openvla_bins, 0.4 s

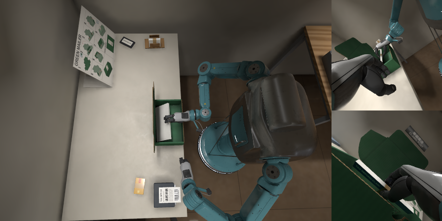R 12 63 1183, -72 24 65, -69 -20 -70, 7, tips 15 36 124, 22 58 125, 4 58 125. L 98 302 1052, -6 17 98, 20 97 -15, 33, tips 15 -22 124, 21 -71 126, 4 -71 125. Base. Camera 1218, 3 -32 -95

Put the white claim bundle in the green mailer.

133 127 132 128 148 121 23 127 109 135 129 140 133 128 136 131 128 128 128 128 128 128 88 128 128 128 128 128 128 128 128 128 128 128 128
